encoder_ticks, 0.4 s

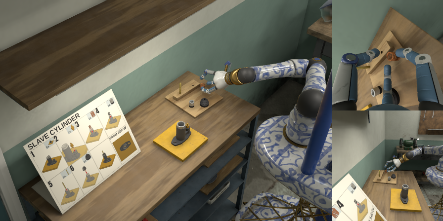R joints 69 100 84 132 30 -62 66, 595 5 58, 82 13 -57, -56 -9 -82, 40, tips 0 -28 147, 24 14 147, -24 14 146. Torso joints 538. Camera -471 1300 1381, 53 -52 -67, -70 -72 0
2839,3187,3002,3548,2385,1339,2794,40,0,-28,147,24,14,147,-24,14,146,538

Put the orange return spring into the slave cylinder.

2822,3196,2991,3513,2372,1358,2789,40,0,-28,147,24,14,147,-24,14,146,538
